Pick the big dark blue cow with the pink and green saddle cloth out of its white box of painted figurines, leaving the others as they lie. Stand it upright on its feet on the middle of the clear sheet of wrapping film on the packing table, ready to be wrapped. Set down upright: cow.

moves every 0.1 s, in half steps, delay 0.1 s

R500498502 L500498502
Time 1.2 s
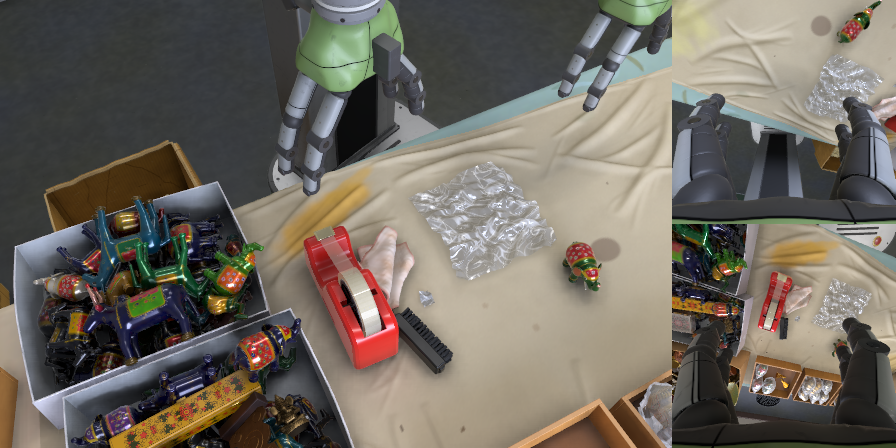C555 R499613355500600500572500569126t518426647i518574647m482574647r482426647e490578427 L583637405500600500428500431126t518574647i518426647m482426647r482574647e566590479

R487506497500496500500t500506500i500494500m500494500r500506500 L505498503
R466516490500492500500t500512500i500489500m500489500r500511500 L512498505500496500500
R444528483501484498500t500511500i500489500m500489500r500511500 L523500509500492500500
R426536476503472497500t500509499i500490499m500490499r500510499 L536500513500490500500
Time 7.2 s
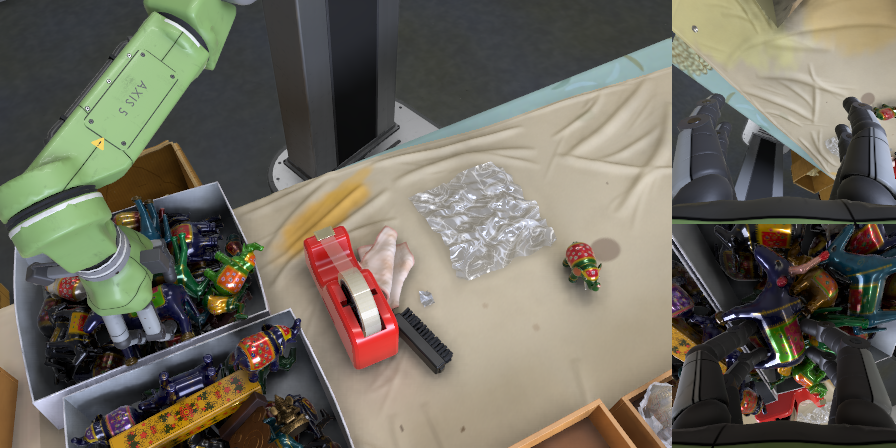C555 R436665335503599515488486598046t518463647i518525647m482534647r482471647e465585395 L626637425500600500463500407126t518574647i518426647m482426647r482574647e580590486

Rt500505500i500501500m500501500r500499500
Rt500502500i500501500m500501500
Rt500511497i500483494m500483496r500517495
Rt500523493i500466485m500465488r500534486
Rt500532488i500456476m500455480r500543478
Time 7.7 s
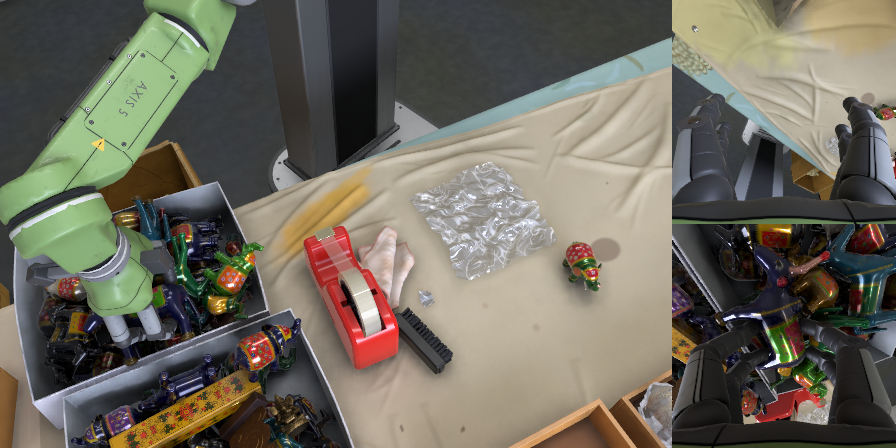C555 R436665335503599515488486598041t518467646i518523646m482533646r482475646e465585395 L626637425500600500463500407126t518574647i518426647m482426647r482574647e580590486

R500498502500500500500i500458477r500540480
Rr500538481
R500496502r500537481
hold
R500488502
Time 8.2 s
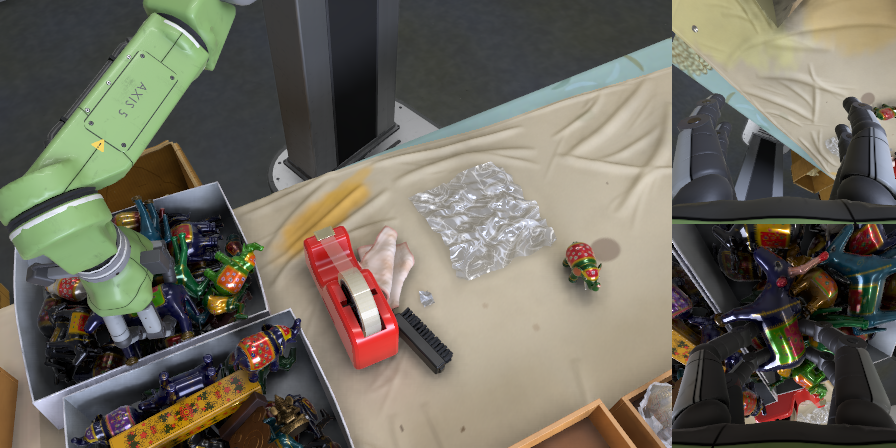C555 R436665335503599515489485598038t518468646i518522646m482532646r482478645e465585394 L626637425500600500463500407126t518574647i518426647m482426647r482574647e580590486

R500478502
R500466502
R500458502
R500448502
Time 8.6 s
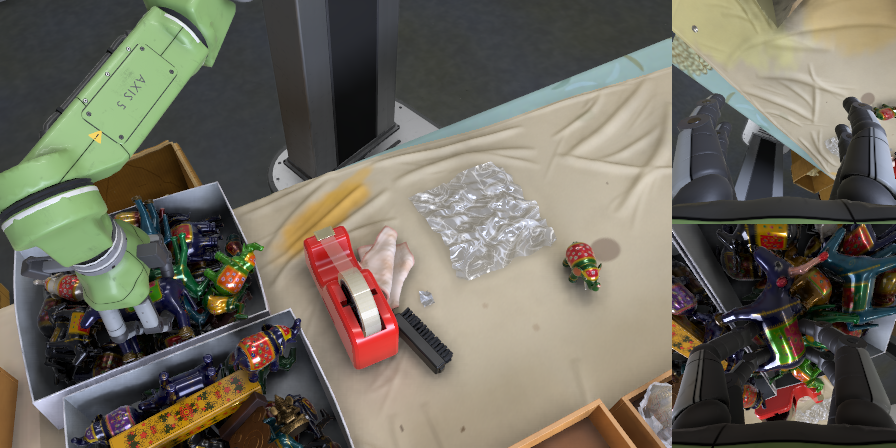C555 R436661335503599515489485598038t518468646i518522646m482532646r482478645e465584395 L626637425500600500463500407126t518574647i518426647m482426647r482574647e580590486

R500440502
R500440502
R500446502
R499466502
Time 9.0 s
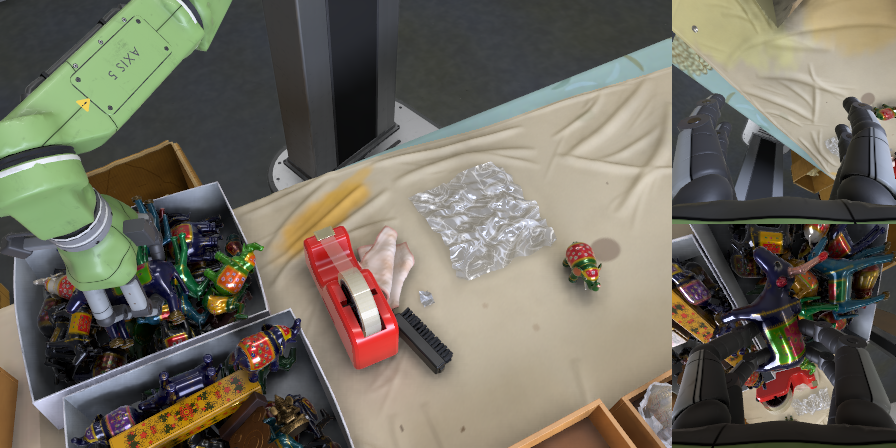C555 R436650335503599514488486598038t518468646i518522646m482532646r482478645e466581396 L626637425500600500463500407126t518574647i518426647m482426647r482574647e580590486

hold
hold
R500496502
R502490501
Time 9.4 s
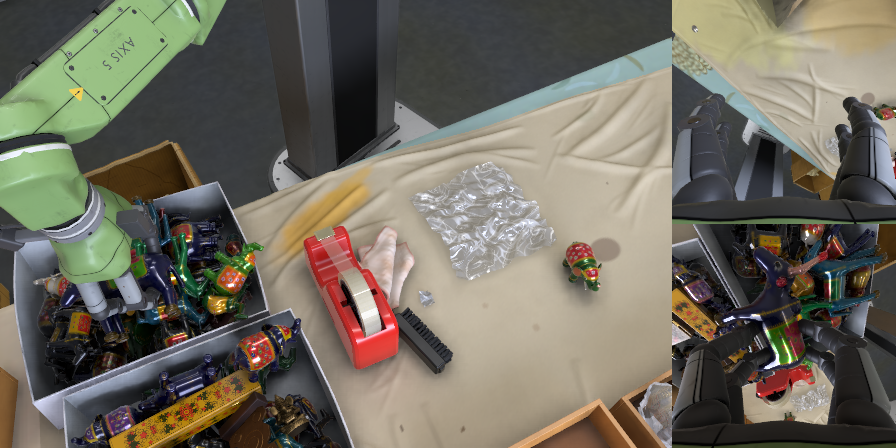C555 R436647335503599515488486598038t518468646i518522646m482532646r482478645e466580396 L626637425500600500463500407126t518574647i518426647m482426647r482574647e580590486

R509468502499496504500
R517442504500490508500i499459477m499457481r499536482
R545430505500482515500
R572434506501474520500
